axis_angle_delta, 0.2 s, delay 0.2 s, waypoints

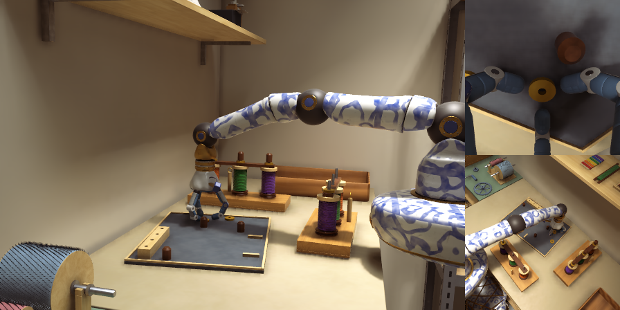R 700 -98 796, 0 0 -100, 98 20 0, 42, tips 0 -29 133, 25 14 133, -25 14 133. Base. Camera 257 1192 1189, 27 -95 -14, -96 -27 2

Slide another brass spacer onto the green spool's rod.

position: 0.1 0.0 -1.0; rotation: 0.74 0.24 0.63 0.2; gripper: 4.1; thumb: 0.0 0.0 0.0; index: -0.1 0.0 0.0; middle: 0.0 0.0 0.0
base: 0.0 0.0 0.0
